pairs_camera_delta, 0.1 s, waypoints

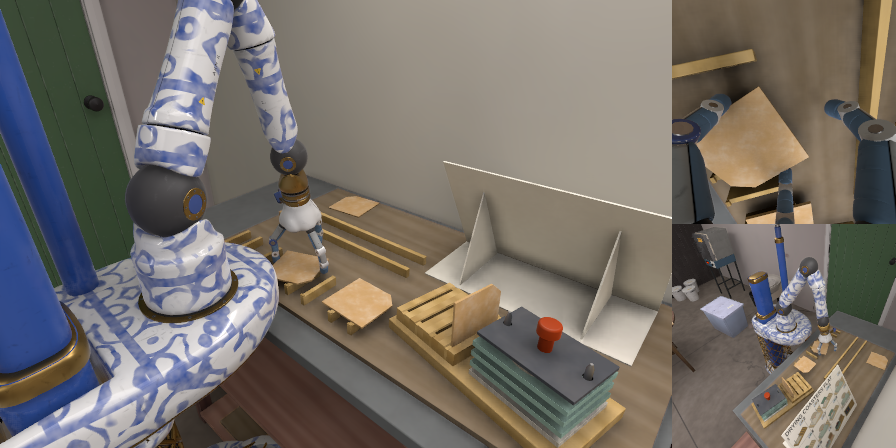R -68 69 1005, 10 81 58, 99 -13 1, 115, tips 0 -71 147, 50 29 148, -57 35 147. Base. Camera 1360, -4 -88 -47

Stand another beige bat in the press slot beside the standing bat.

position x=+8 y=-12 z=-4 rotation rx=-0.2 ry=-0.4 rz=+0.4 grip=-14 thumb thumb_x=+0 thumb_y=+8 thumb_z=+1 index index_x=+0 index_y=+0 index_z=+0 middle middle_x=+6 middle_y=-11 middle_z=+0 | base forward=+0 left=+1 turn_left=+0.0
